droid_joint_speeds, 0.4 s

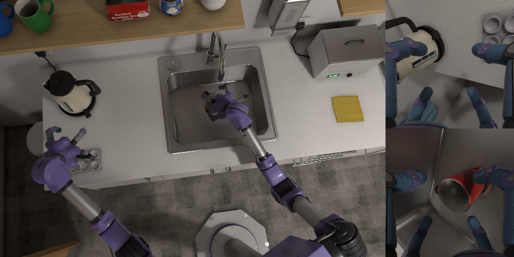R joints 26 4 80 25 -85 -104, 777 -309 862, 57 -6 -82, -50 77 -40, 110, tips 0 -65 179, 65 0 179, 0 65 178, -65 0 179. L joints 70 14 42 55 -101 31, 899 360 1114, 50 -22 -84, -86 -20 -46, 107, tips 0 63 178, 64 0 179, 0 -64 178, -64 0 179. Camera 420 97 2381, 19 -14 -97, -56 -83 1

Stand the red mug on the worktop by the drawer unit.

[0.00, -0.01, -0.26, -0.13, 0.33, -0.12, 0.44, 0.000, 0.000, 0.000, 0.000, 0.000, 0.000, 0.000, 0.000, 0.000, 0.000, 0.000, 0.000, 0.00, 0.00, 0.00, 0.00, 0.00, 0.00, 0.45, 0.000, 0.000, 0.000, 0.000, 0.000, 0.000, 0.000, 0.000, 0.000, 0.000, 0.000, 0.000]
